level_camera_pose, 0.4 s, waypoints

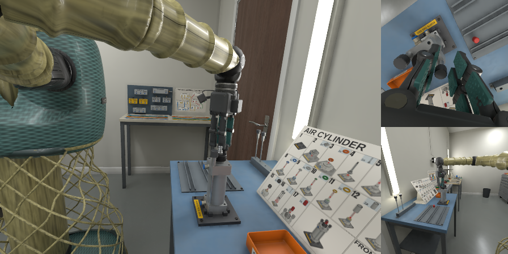R 102 156 515, 0 100 0, 62 0 78, 26. Base. Camera 376, 1 22 97, 100 -6 0
R526539379500600500562500578026 B500500500

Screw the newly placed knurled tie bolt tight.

R525539378500600500549500587012
